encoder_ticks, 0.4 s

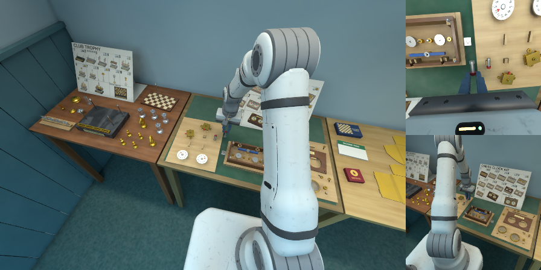R joints -18 39 105 1 35 20, 561 170 92, 0 1 -100, 4 100 1, 13. Torso joints 520. Base. Camera -3 166 764, 60 13 -79, 21 -98 0
1838,2496,3245,2063,2451,2270,13,520,0,0,2048

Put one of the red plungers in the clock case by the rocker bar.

1928,2494,3314,2064,2386,2189,9,520,0,0,2048
